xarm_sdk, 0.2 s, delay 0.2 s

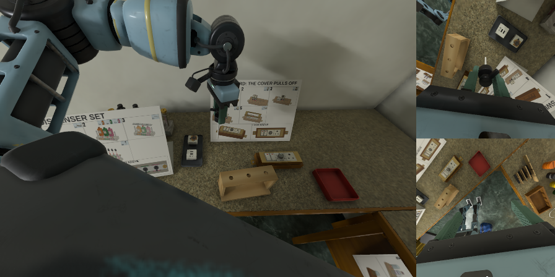R 438 -358 500, 0 0 -100, 0 -100 0, 110. L 467 145 285, 0 0 -100, 73 69 0, 31. Base. Head 25 50. Camera 141 32 584, 58 27 -77, 42 -91 0
right.set_servo_cartesian([437.9, -358.1, 499.5, -179.9, -0.2, -0.1])
right.set_gripper_position(850)
left.set_servo_cartesian([467.4, 145.0, 285.3, -179.9, 0.0, 133.5])
left.set_gripper_position(236)
base.move(0.0, 0.0, 0.0)
head.move(25.0, 50.1)

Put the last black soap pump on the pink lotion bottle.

right.set_servo_cartesian([437.9, -357.8, 498.2, -180.0, -0.1, -0.1])
left.set_servo_cartesian([484.7, 267.7, 286.8, -180.1, -0.2, 167.3])
left.set_gripper_position(2)
base.move(0.0, 0.1, 0.0)
